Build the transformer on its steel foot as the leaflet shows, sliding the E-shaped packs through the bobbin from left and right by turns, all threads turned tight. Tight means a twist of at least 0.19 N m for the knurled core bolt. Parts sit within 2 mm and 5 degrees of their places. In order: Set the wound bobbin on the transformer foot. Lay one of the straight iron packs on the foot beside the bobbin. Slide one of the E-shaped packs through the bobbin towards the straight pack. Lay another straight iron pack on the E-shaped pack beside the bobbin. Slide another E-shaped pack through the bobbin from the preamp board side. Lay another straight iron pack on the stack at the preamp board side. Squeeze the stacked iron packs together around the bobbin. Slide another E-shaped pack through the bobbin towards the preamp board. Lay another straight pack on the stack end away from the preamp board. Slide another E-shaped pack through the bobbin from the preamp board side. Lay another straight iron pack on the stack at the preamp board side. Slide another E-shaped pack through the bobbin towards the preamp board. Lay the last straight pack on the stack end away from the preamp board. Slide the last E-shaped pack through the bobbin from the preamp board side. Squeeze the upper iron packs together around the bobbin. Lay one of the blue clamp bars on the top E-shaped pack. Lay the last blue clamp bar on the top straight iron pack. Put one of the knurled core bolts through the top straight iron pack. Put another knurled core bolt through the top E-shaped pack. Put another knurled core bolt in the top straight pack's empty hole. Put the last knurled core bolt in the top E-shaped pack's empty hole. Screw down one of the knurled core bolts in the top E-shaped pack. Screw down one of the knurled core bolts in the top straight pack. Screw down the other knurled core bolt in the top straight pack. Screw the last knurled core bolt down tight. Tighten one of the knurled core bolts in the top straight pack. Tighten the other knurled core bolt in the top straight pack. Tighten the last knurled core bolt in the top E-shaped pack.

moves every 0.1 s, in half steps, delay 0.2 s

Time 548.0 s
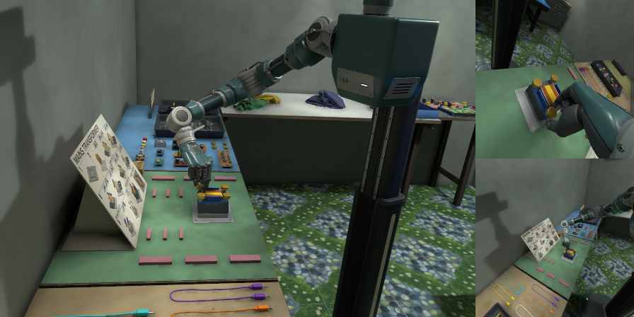C521 R477639553501600500568499427012t516528624i515566626m506543574r490540566l479539560e516564616

Rt501513496i502486495m500500499r500500498l500500499
Rt503527489i505472488m500500497r500500497l501500497
Rt504536483i507463481r500500497
Ri507464482m500500497r500500497l501501497
Rm500500497r500500497
Rm500500497r500500497l500500498
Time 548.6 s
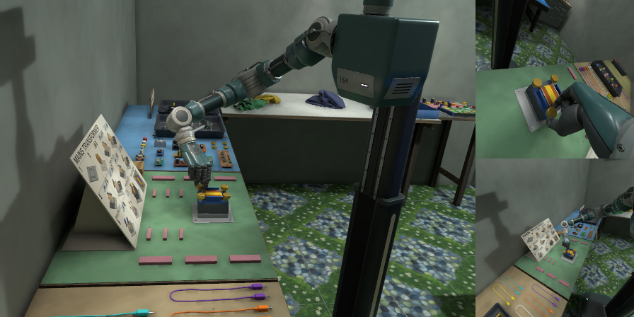C521 R477639553501600500568499427007t516531624i515564625m506543572r490540564l479539557e516564616

Rm500500497r500500497l500500498
R504496499
Rm500500497r500501497l500501498
hold
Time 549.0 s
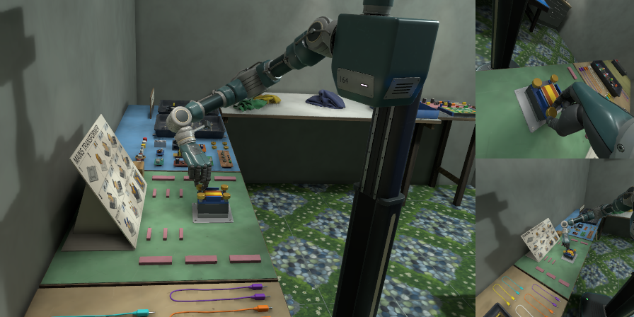C521 R477639553501600500568499427007t516532624i516564625m506544568r490540560l479540555e516564616

Rt504535483m500500497l500501498
Rr499501499
hold
R504496499500508500500m500501499r499501499l500501499
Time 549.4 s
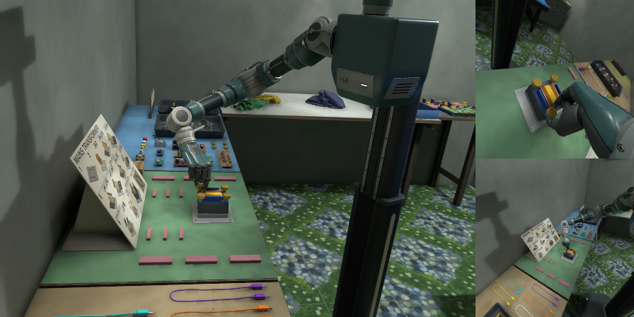C521 R477639553501600500568499427007t516532624i516564625m506544564r491541557l478541552e516564616

R504496499500524500500
R504496499500534500500
R504496499500538500500t506535483m500501499r500501499
R502496499500538500500e515482524
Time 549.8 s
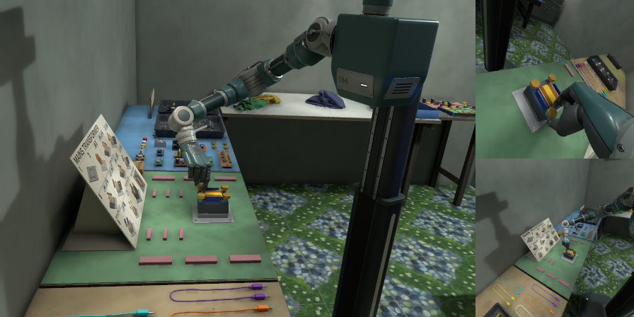C521 R477639553501600500559499419008t514531624i516564625m506544563r490542556l478542551e518563618

R501496497498538501500
R499496498499538503500t511535483r500501500
R499496498501538502500
R499496498501532502500t513536483
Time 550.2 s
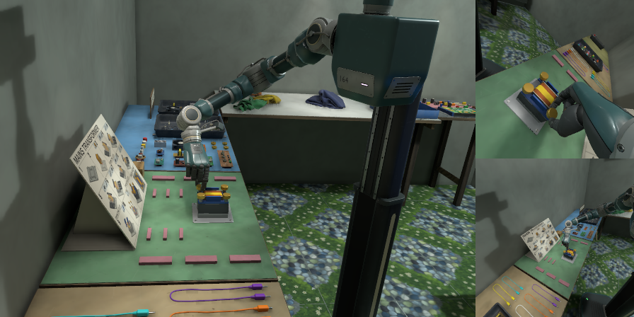C521 R478639553502600499535499406008t510531623i517563625m506545562r490543556l478542551e521560623

R499496498500522500500
R499496498500516500500
R499496498499514503500t514536482
R500496500499512503500
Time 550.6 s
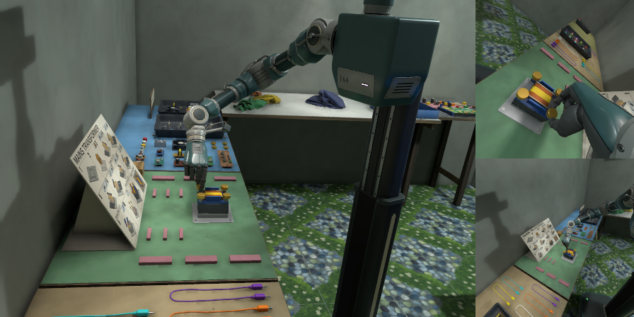C521 R478639553502600500515499401008t510531623i517563625m506545562r490543556l478542551e524558626

R500496500501512502500
R500496500500512500500t514537482
R500496500500514500500
R500496500501514502500
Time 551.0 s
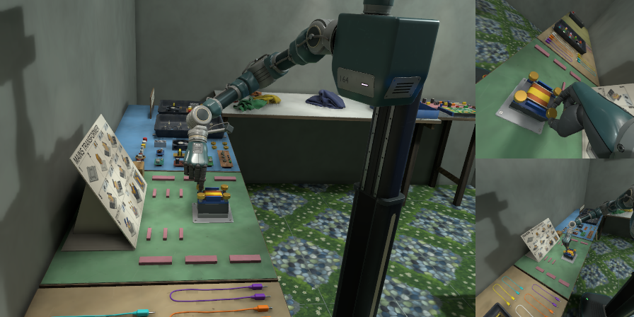C521 R478639553501600499506499400008t511531624i517563625m506545562r490543556l478542551e525557628

R500496500501514502500t515537482
R500496500501514502500
R500496500500514500500
R500496500500514500500
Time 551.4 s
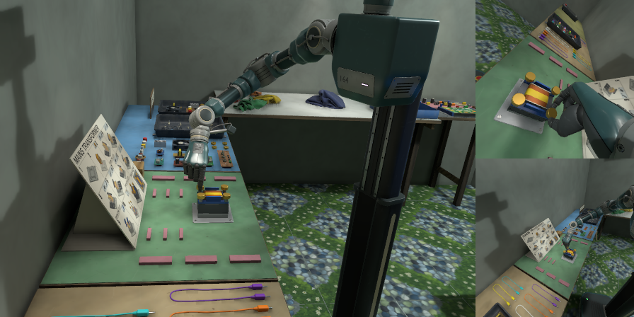C521 R478639553501600499497499400008t512531624i517563625m506545562r490543556l478542551e526555629

R500496500501512502500t515537481i505466483
R500496500501512502500
R500496500500514500500
R500496500500514500500
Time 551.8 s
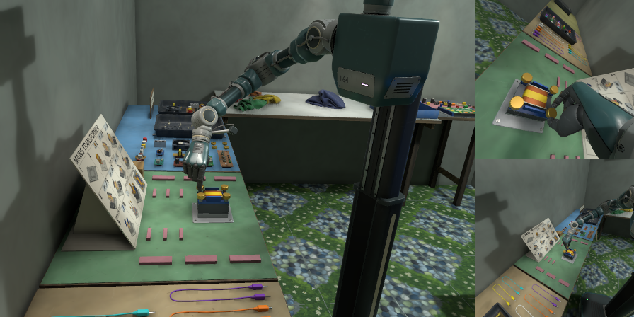C521 R477639553501600499488500401008t513531624i517563625m506545562r490543556l478542551e526554630

R502496499500514500500
R502496499501514502500t515537481i506466483
R504498499500500500500
hold
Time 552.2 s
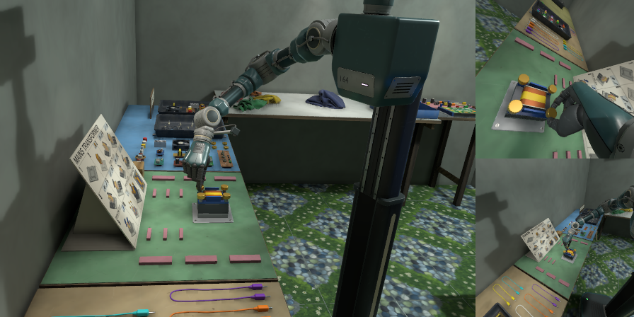C521 R477639553502600499479500402008t513531624i517563625m506545562r490543556l478542551e527553631

R502498499
Ri507467484
hold
Rt514537482i506468485
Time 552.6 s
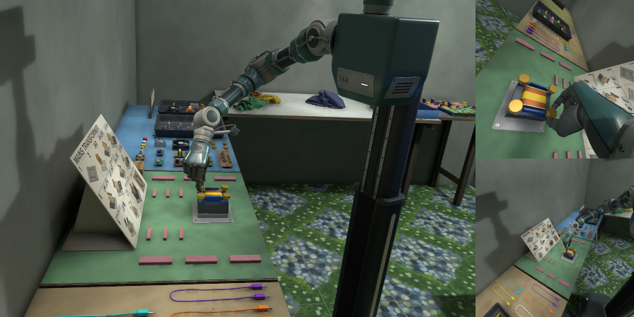C521 R477639553502600499481500402008t514531624i515563625m506545562r490543556l478542551e527553631

Rt507518494i502484495
Rt500499500i499500500
Ri499501500
Rt501499500i500501500
Rt501499500i500501500
Rt501497500i500502500
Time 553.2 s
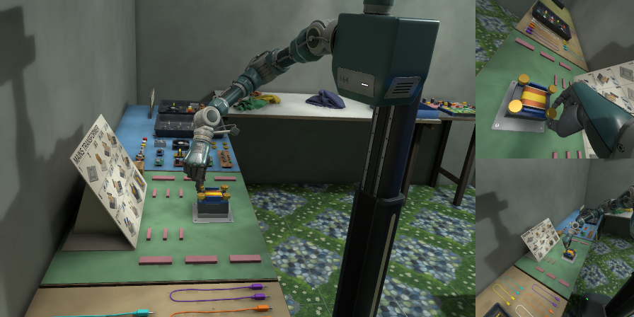C521 R477639553502600499480499402012t514528624i515566626m506545562r490543556l478542551e527553631

Rt501491500i500508500m500500502r500499502l500500502
Rt501493500m500498507r500498506l501498505
Rt500497500i500504500m500499508r500499504l501497505
Ri500499500m500499508r500497504l501498505
Rm500500505r500498504l500500503
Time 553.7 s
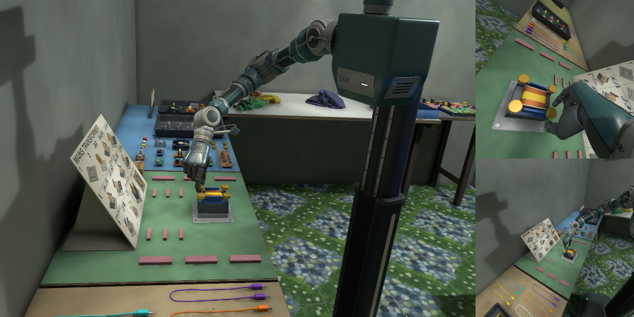C521 R477639553502600499480500402022t515521624i515572626m506544565r490542558l478541553e527553631

Ri500499500m500500502l500500502
Rm500500502l500500502
Rr500501502
hold
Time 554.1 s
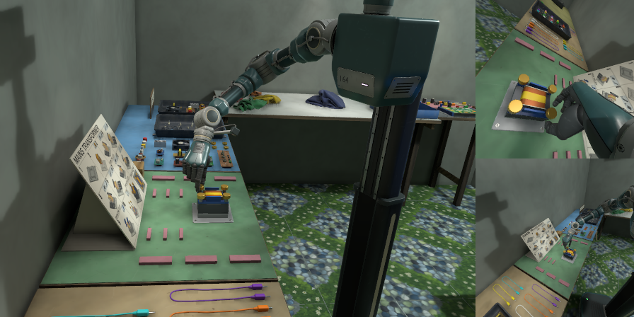C521 R477639553502600499480500402021t515521624i515572626m506544573r490539564l478540558e527553631

R505486496500498500500
R509468495500494500500
R519468489501480502500
R534484481501462502500
R541496477500452500500
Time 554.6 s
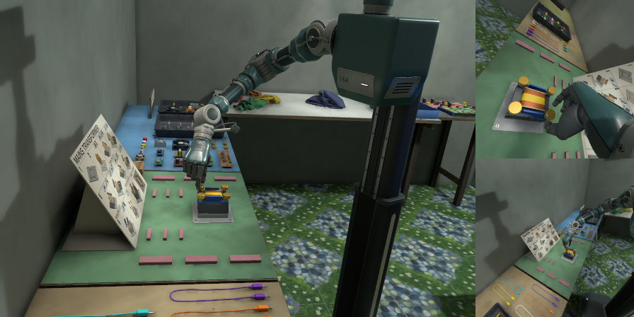C521 R478636553502600499482500402021t515521624i515572626m506543574r490540566l478539560e526551632

R544498474500450500500
R544498474500448500500
R544498474500448500500
R544500474500450500500
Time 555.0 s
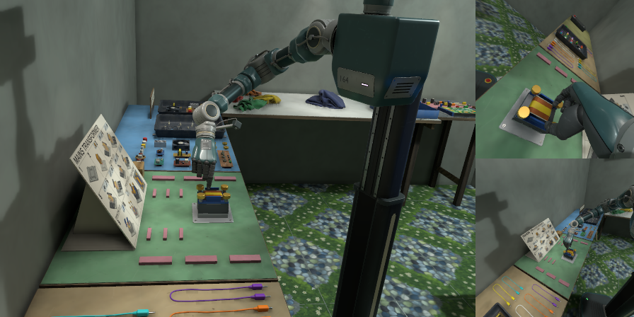C521 R486634548501600499514499401021t515521624i515572626m507543574r490540566l478539560e525553630

R544500474500450500500
R541502477500454500500
R535510479500460500500
R525518487500472500500
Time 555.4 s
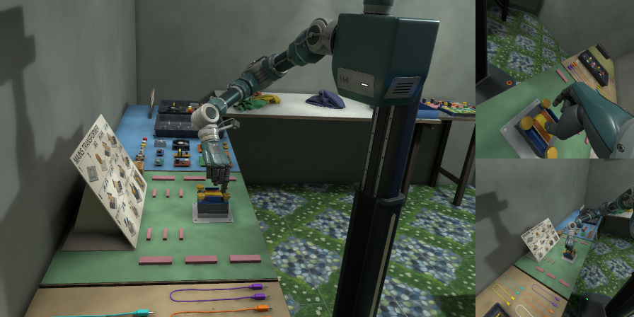C521 R494634543501600499550499414021t515521624i515572626m507543574r490540566l478539560e523559625

R512524493
R504520499
R502510499
hold
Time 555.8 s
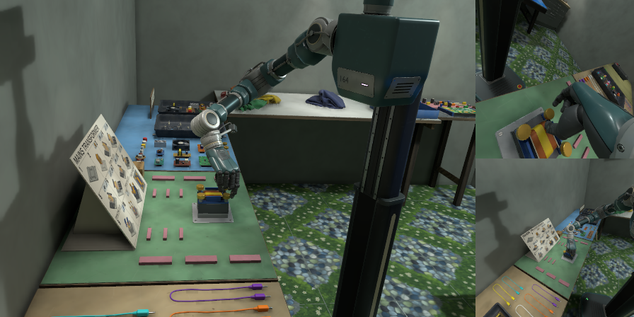C521 R499638540501600499567499426021t515521624i515572626m507543574r490540566l478539560e521564620

hold
hold
R503498501500498500500t500503500i500496500
Rt500505500i500494500
Ri500494500
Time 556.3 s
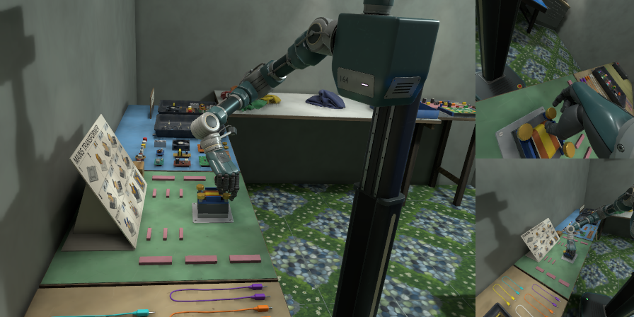C521 R499639540501600499567499426021t515521624i515572626m507543574r490540566l478539560e522565619

R502500499t500504500i500494500
Rt500504500i500494500
Rt500504500i500499499
Rt500504500
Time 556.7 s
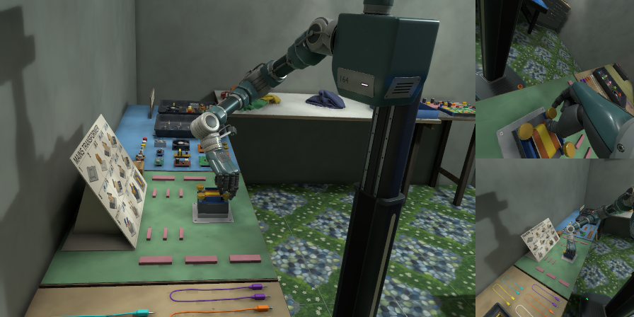C521 R499639540501600499568498426013t515526624i515566626m507543574r490540566l478539560e521565619

Rt501507498i502488497m500500499
Rt502520493i504473491m500500497r500500498l501500498
Rt504532486i507462483r500500497
Rt504536483i508461479m500500497r500500497l501500497
Rm500500497r500500497
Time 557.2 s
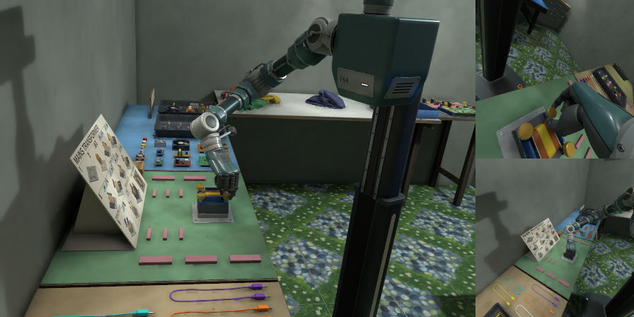C521 R499639540501600499568498426009t515530624i515564626m507543573r490540565l479539559e521565619

R503498501503502501500i508462480m500500497r500500497l500500498
R503498501503514501500m500500497r500500497l500500498
R503498501500528500500m500500497r500500497l500500498
R503498501500536500500
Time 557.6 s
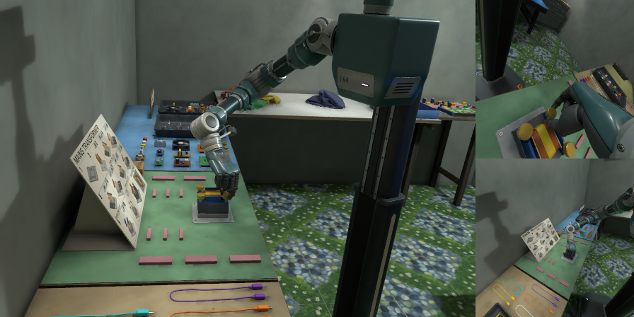C521 R499639540501600500567499426008t516531624i515563626m507544569r490540561l479540556e522565619

R500498500500538500500m500500497r500501498l500501498
R500498500500538500500
R500498500501538502500
R498498501501538502500t510535484m500501498r500501498l500501498
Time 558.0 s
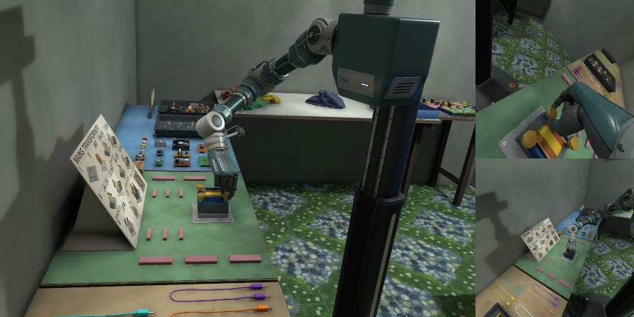C521 R500639540502600500548499412007t512531624i516563626m507544566r490540559l479540554e525562624

R497498499501538502500
R498498501501540502500
R498498501501540502500r499502499
R498498501501538502500
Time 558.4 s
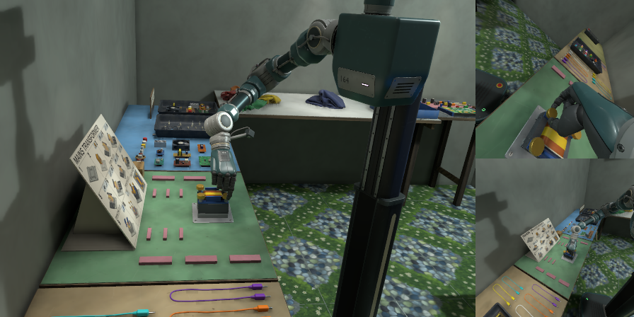C521 R500639540502600500522499402008t511531624i516563626m507545563r490541556l478541551e528560628

R498498501501538502500t511535483
R498498501501538502500
R500498500500538500500
R500498500500538500500
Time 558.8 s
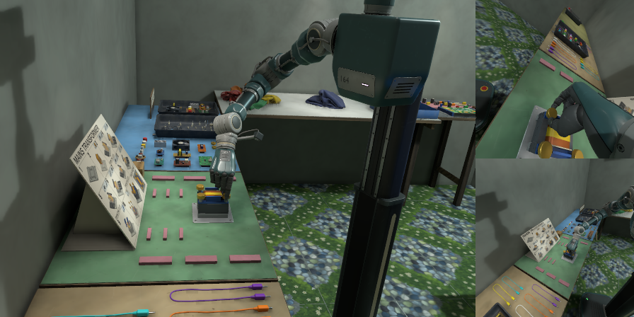C521 R500639540502600500494500400008t511531624i516563626m507545563r490543556l478542551e531558631

R500498500501540502500
R501498502501540502500t512535483
R501498502501538502500
R501498502502538499500
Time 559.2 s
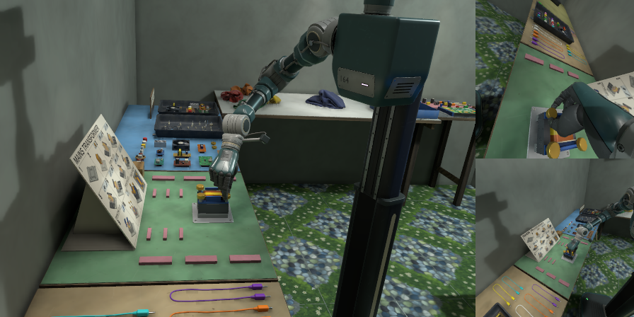C521 R500639540502600499467500406008t511531624i516563626m507545563r490543556l478542551e539561632

R501498502502538499500
R501498502503530501500
R501498502503520501500t514535483i507462481
R501498504503514501500
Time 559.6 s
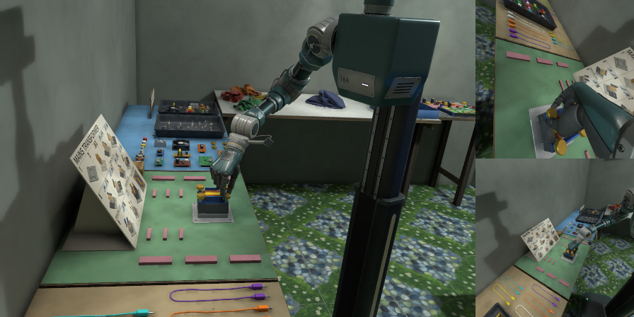C521 R499639540502600499443500418008t511531623i516563626m507545563r490543556l478542551e552570629

R501498504500514500500
R501498502500514500500
R503498501502512499500
R503498501503508501500
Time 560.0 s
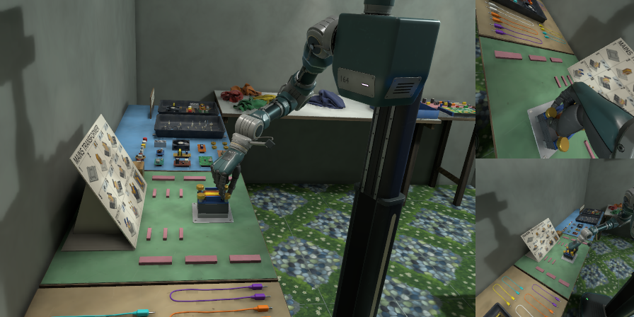C521 R499639540501600499433500425008t513531624i516563626m507545563r490543556l478542551e558574627

hold
R503498501502502499500
hold
hold
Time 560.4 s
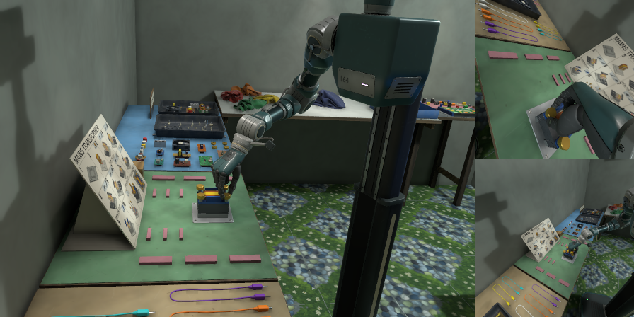C521 R499639540501600499429500429008t514531624i516563626m507545563r490543556l478542551e561576625

R502498499500500500500
hold
hold
hold
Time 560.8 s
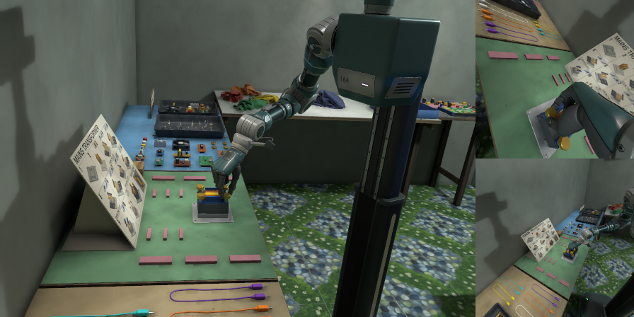C521 R499639540501600499430500429008t514531624i516563626m507545563r490543556l478542551e560576625

Rt511531486i506467485
Rt505514496i502485496
Rt500499500i500501500
Rt500499500i500501500
Rt500499500i499501500
Rt500498500i500501500
